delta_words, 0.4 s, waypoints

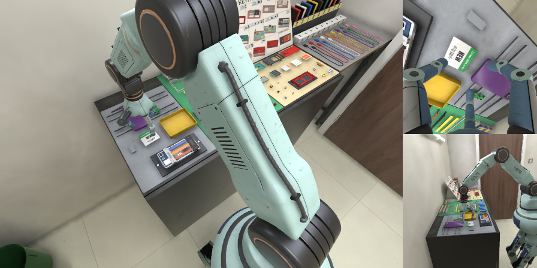R -214 590 460, -1 100 1, -63 -1 77, 81, tips 0 -55 147, 39 22 146, -40 23 146. Camera 643, 0 82 57, 100 0 0

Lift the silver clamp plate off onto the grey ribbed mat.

R right 20 near 24 tipaway 0 close 36t500518492i483490487m517490486
